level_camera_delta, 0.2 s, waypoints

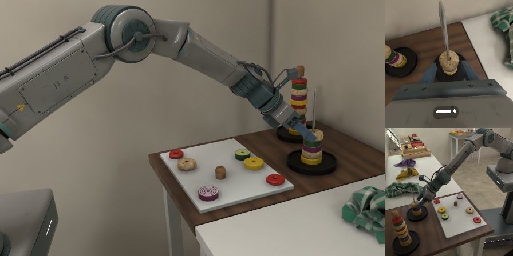R 271 396 936, 70 70 9, 14 -1 -99, 63. Camera 494, -2 36 93, 100 6 0

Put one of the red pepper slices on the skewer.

R451498503500500500500
